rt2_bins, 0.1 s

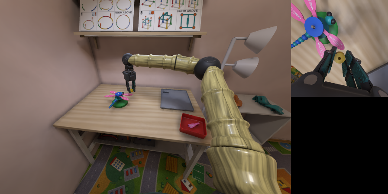R 839 -146 146, -2 0 -100, 16 -99 0, 28. Base. Head -19 33. Camera 134 -29 532, 79 -27 -55, -32 -95 0

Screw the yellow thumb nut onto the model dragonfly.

0 135 145 130 127 128 133 255 128 128 128 128 128
